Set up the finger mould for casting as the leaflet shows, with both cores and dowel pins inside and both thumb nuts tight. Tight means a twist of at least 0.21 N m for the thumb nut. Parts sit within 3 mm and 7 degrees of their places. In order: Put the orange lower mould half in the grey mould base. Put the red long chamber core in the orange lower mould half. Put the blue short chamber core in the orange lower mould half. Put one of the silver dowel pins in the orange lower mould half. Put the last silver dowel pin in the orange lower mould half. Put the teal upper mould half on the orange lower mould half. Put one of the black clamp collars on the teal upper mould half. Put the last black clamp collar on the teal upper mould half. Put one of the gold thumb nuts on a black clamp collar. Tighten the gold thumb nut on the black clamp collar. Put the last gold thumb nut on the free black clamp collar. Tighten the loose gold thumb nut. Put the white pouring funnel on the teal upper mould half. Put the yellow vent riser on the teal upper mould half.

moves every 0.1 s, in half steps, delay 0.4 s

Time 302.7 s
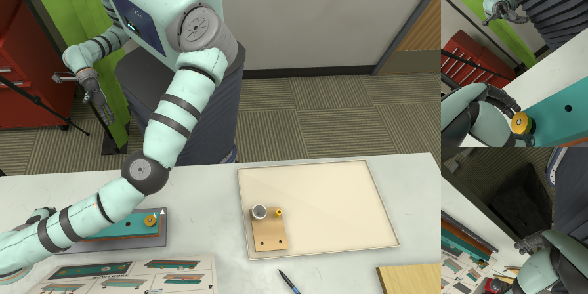C560 R409665378532475409540591490081t513490603i518589604m503590605e410671488 L398677295500600500555500416036t513485605i518437605m503436605e471621308

L500498506500400502500
L500496508502406502500e518492497
L500496504500406502500e506524506
L500496502500398502500
L500496500498392502500
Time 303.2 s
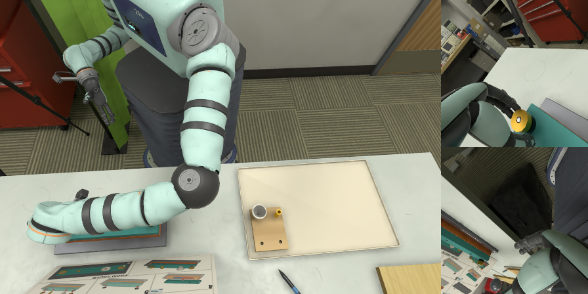C560 R410665378532475409540591490081t513490603i518589604m503590605e410671488 L398677295502600500600498501036t513485605i518437605m503436605e491615302

L498496500498390500500
L498496502498390500500
L500496502496390498500e415520526
L500496502498396498500
L500494502498432498500
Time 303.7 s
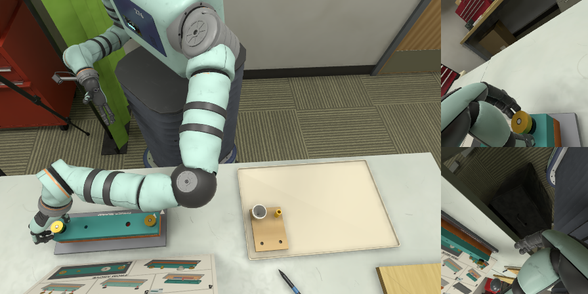C560 R410665378532475409540591490081t513490603i518589604m503590605e410671488 L398677295500600502555498583036t513485605i518437605m503436605e485622305

hold
L502496502498496498500
Lt500497500i500502500m500502500
L502498502t500495500i500505500m500505500
Lt500495500m500505500
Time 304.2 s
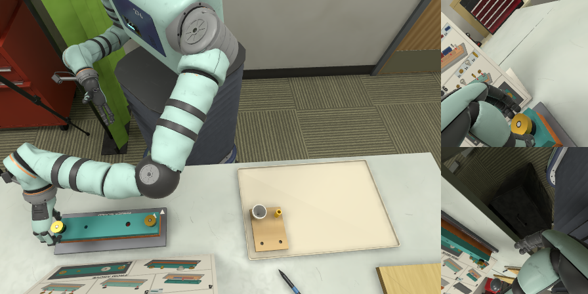C560 R409665378532475409540591490081t513490603i518589604m503590605e410671488 L398677295499600501487499599036t513485605i518437605m503436605e470625310

Lt500495500i500505500m500505500
Lt500497500i499501500m500500499
Lt500491498i499503499m500501499
Lt501486496i499506498m500502499
Lt501489497i500505499
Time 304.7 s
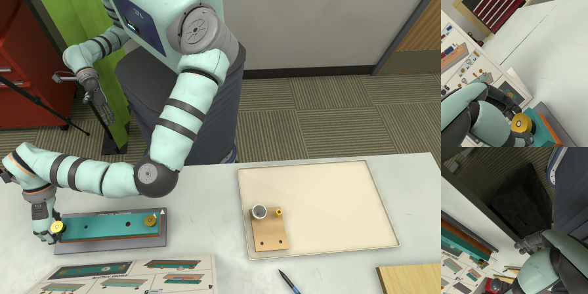C560 R410665378532475409540591490081t513490603i518589604m503590605e410671488 L398677295500600500486500599027t513481605i518442605m503441605e469625310

L502498500500504500500t501488497i500505499
L502498498500542500500t501487496i500506498
L502498498500584500500t501486496i500508498m500502499
L504496498500604502500e582480472
L502496498500610502500t501483496i500510498m500504499
L502498500500612502500
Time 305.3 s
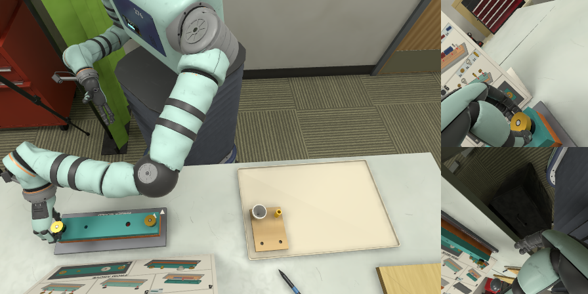C560 R409665378532475409540591490081t513490603i518589604m503590605e410671488 L398677295500600501492499600023t513479604i517443605m503443604e472626309

L502498500500612502500
L502498500502608502500t500485496i499509498
L502498500502602502500t500489497i499507498m500502500
L502498498500600502500t500492498i500505499m501501500
L500498498500600502500t500494499i500504499
